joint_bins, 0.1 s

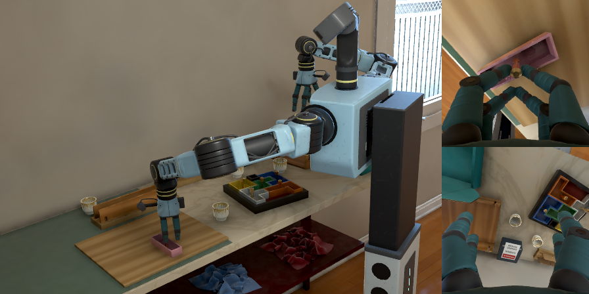R joints 114 85 -89 128 -72 109 136, 337 -318 300, 0 0 -100, 0 100 0, 112, tips 19 -66 131, 19 66 131, -19 66 131, -19 -66 131. L joints 95 71 -117 98 -91 68 -20, 451 384 54, 0 0 -100, 69 -73 0, 9, tips 19 14 131, 19 -12 131, -19 -5 131, -19 6 130. Torso joints 795. Base. Camera -546 1488 872, 55 -76 -34, -82 -56 -6

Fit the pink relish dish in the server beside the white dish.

128 128 128 128 128 128 128 255 128 128 128 128 128 128 128 128 128 128 128 128 129 128 129 129 128 129 128 0 128 127 128 128 129 127 128 129 127 128 127 127 128 128 128 128
